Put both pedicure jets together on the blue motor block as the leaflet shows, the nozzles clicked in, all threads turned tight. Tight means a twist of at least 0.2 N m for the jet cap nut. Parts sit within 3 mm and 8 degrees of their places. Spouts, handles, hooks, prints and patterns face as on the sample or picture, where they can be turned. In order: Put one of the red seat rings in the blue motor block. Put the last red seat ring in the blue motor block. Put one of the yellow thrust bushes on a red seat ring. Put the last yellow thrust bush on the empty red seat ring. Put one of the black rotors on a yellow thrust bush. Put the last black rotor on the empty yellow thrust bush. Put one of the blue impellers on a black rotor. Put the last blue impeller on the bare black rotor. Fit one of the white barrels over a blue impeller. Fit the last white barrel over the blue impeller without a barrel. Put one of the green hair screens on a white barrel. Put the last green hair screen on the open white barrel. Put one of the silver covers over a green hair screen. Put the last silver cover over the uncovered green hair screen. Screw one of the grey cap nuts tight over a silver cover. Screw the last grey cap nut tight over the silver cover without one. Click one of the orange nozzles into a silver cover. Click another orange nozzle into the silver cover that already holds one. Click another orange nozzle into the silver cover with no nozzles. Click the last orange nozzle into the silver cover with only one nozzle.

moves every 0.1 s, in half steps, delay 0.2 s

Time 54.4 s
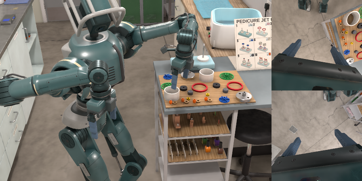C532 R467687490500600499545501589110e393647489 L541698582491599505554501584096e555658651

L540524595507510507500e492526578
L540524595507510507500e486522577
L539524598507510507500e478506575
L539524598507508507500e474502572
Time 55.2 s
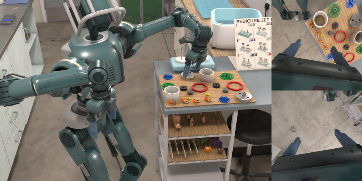C532 R467687490500600499545501589110e393647489 L560709626480597516566501575096e548665689

L539532594508508505500
L536546588509508506500
L533560581507510507500e482518528
L529576567506510506500e489514516
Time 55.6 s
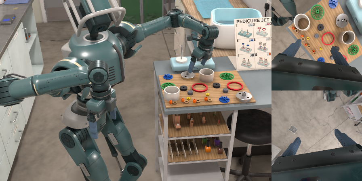C532 R467687490500600499545501589110e393647489 L568716646477595523571500571096e543670698

L523588552508510505500
L515598536508510505500
L509596523508508505500
L505580511505506504500
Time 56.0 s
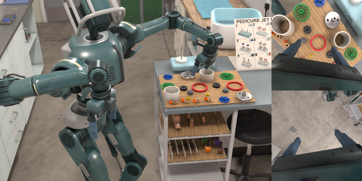C532 R467687490500600499545501589110e393647489 L574730658475592528575500566096e541673701

L502556503503504501500
L500528500
hold
hold
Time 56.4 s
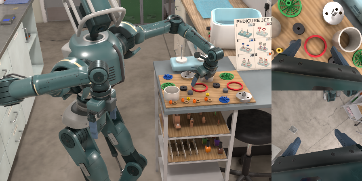C532 R467687490500600499545501589110e393647489 L575748662473590533578500562096e543678698

hold
hold
hold
L502512499
L502524499
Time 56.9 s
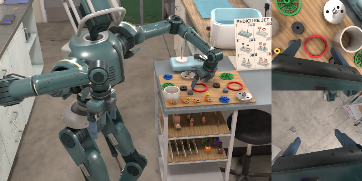C532 R467687490500600499545501589110e393647489 L575748661474591533578500562096e543678698

L500528500
L500522500
L500512500
hold
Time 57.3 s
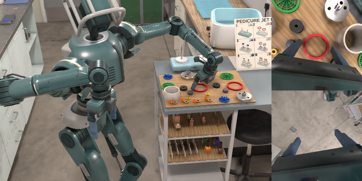C532 R467687490500600499545501589110e393647489 L575753661474591533578500562096e544680697

L500502500
L500500500500500500484
L500500500
hold
hold
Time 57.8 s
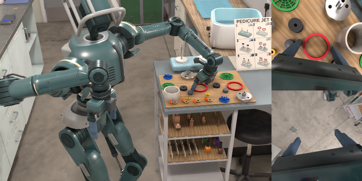C532 R467687490500600499545501589110e393647489 L575754661474591533578500562088e544680697

hold
L500500500500500500494
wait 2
L500482500
L499462503500502500500
L497434511500514500500
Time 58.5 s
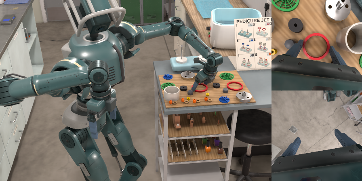C532 R467687490500600499545501589110e393647489 L575753661474591533578500562085e544680697

Re502500499 L494416520500526500500e481470526
L490410537500532500500
L484416554501536502500
L479428572501536502500
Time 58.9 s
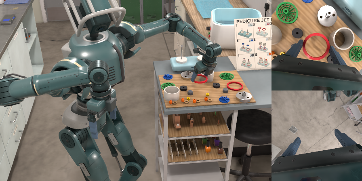C532 R467687490500600499545501589110e393647489 L574736665480591537587499549085e539675703

L476442583501534502500
L471454591501534502500
L471464591500534500500
L477476573500528500500
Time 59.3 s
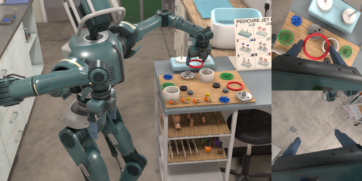C532 R467687490500600499545501589110e393647489 L570724680488591540596500528085e530674713

L484482557501522502500
Re500500500 L487484548501518502500e455500523
L485484549500518500500
L480482566500524500500
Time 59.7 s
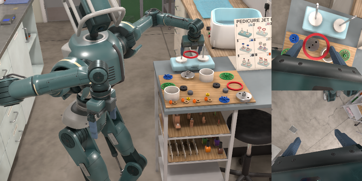C532 R467687490500600499545501589110e393647489 L565719696497591542600500507085e513677724

Re500500500 L474478584500530500500e409492528
L470486596500534500500e389474526
L470498596502534499500e391468518
L479532572502528499500e414476509
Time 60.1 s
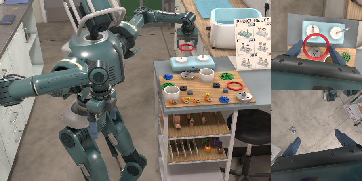C532 R467687490500600499545501589110e393647489 L560715713505591542599500486085e494674730

L487572543500518500500e445488503
L494592520e479498501
L499590506500504500500e500498500
L500572500e507500500
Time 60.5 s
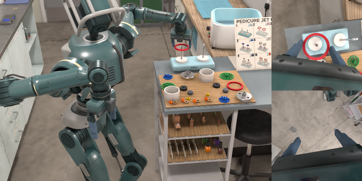C532 R467687490500600499545501589110e393647489 L557727725511591541596500472085e482671731

L499548498
L501522497
L500508500
hold
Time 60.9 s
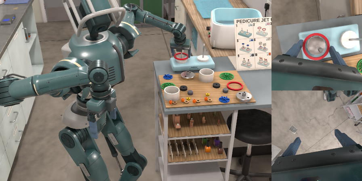C532 R467687490500600499545501589110e393647489 L557738724512590541596500471085e483671731

hold
L501506502
L502512503
L501516502
L500518500
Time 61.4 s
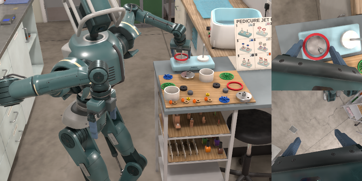C532 R467687490500600499545501589110e393647489 L557739725512590541596500471085e484671731

L502516499
L500512500
L500510500
L500510500
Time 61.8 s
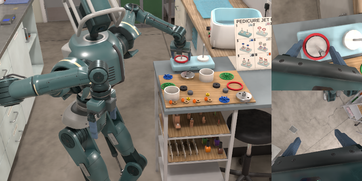C532 R467687490500600499545501589110e393647489 L557742725512590541596500471085e485671731

hold
L500502500
hold
hold
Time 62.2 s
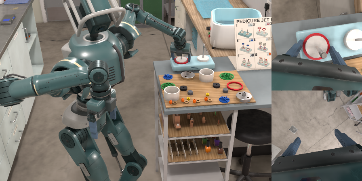C532 R467687490500600499545501589110e393647489 L557744725512590541596500471085e485671731

L500500500500500500510
L500500500500500500508
hold
hold
L500486500
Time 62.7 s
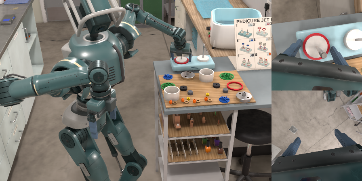C532 R467687490500600499545501589110e393647489 L557744725512590541596500471093e485671731

L500462500
L500432500e486500499
L500406500e479504501
L510398494e500506500
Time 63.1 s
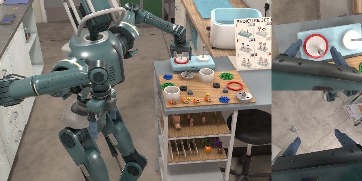C532 R467687490500600499545501589110e393647489 L557739725512590541596500471093e484671731

L523404481
L546428460501500502503
L568462442
L581492429
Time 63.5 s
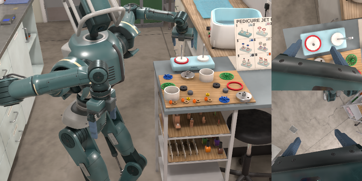C532 R467687490500600499545501589110e393647489 L562717721512591541596500471096e488672731

L583510425
L583518425
L583520425499500498500
L581520426
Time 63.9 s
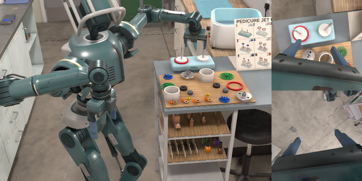C532 R467687490500600499545501589110e393647489 L577717707511591541596501472096e506673727

L581520426
L583520428
L583520428e581514429
L581522426e575510423
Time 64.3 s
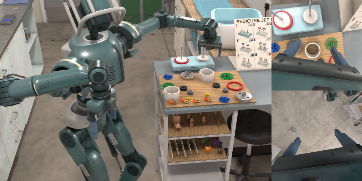C532 R467687490500600499545501589110e393647489 L596722689511591540596501472096e531679712

L583524428
L579534430
L575548435
L562566445
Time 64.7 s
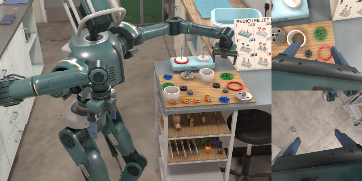C532 R467687490500600499545501589110e393648489 L613727674511591540596501472096e546682694

L548584459
L531584474
L516570488
L506544499
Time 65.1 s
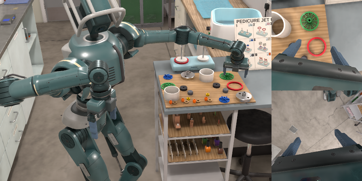C532 R467687490500600499545501589110e393648489 L624743664511591541596501472096e552688678

L501520502
hold
hold
hold
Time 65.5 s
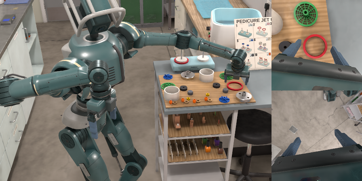C532 R467687490500600499545501589110e393648489 L624749663512591541596500472096e552691676

hold
L497510499
L494520499
L497522499
L500520500
hold
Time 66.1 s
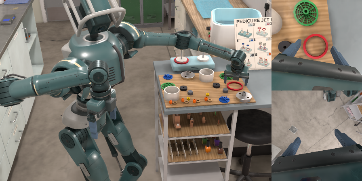C532 R467687490500600499545501589110e393648489 L624752663512591541596500471096e552692677

L500504500
hold
L500500500500500500484
hold
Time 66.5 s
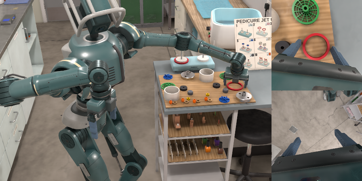C532 R467687490500600499545501589110e393648489 L624754663512591541596500471096e552693676

hold
hold
hold
hold
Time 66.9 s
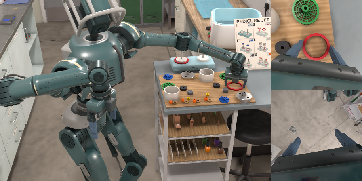C532 R467687490500600499545501589110e393648489 L624754663512591541596500471084e552693676

L500480500
L498456504500498500500
L494428513500496500500
L488412522500492500500e496460528
L479408541500490500500e488456545
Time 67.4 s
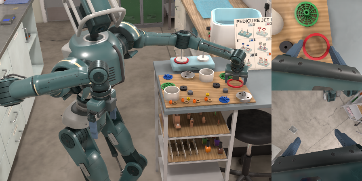C532 R467687490500600499545501589110e393648489 L623745664511591541596500473084e552690679

L468418559500490500500
L460432576501490502500
L454446585501490502500
L450460590500492500500
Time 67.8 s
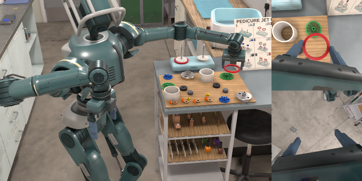C532 R467687490500600499545501589110e393647489 L618729674509591541598500479084e549683687

L449466593500492500500
L450470594500490500500
L448472595501490502500
L448472595501490502500
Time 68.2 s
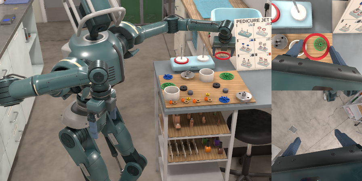C532 R467687490500600499545501589110e393647489 L607720696506591542599500486084e537679706

L449474593500490500500
L448482595500490500500
L449496593500490500500
L459534575500492500500
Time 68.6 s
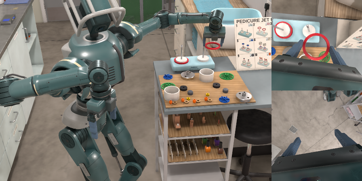C532 R467687490500600499545501589110e393647489 L596715716503591542600500493084e524677717

L472570550501494502500
L487592525
L495594508
L500576500
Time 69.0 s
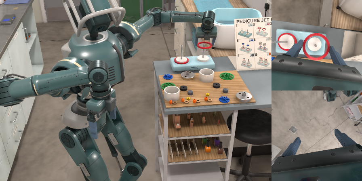C532 R467687490500600499545501589110e393647489 L589727728501590543600500498084e516676722

L501550497
L499524498
L500506500
hold
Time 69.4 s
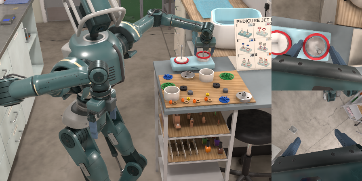C532 R467687490500600499545501589110e393647489 L589739728501590543600500498084e517677722

hold
L500504500
L499510498
L499516498
L500518500
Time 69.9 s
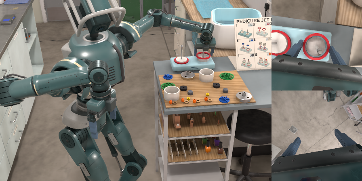C532 R467687490500600499545501589110e393647489 L589740728501590543600500498084e517677722

L500516500
L500514500
L500512500
L500510500
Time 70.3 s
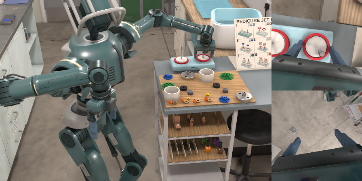C532 R467687490500600499545501589110e393647489 L589743728501590543600500498084e518677721

L500506500
hold
hold
L500500500498500501510
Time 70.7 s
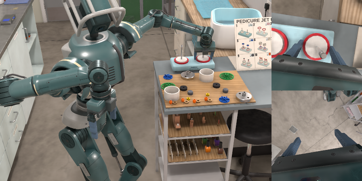C532 R467687490500600499545501589110e393647489 L589744728501590543600500498084e518678721

L500500500498500501509
hold
hold
L500486500
L500460500
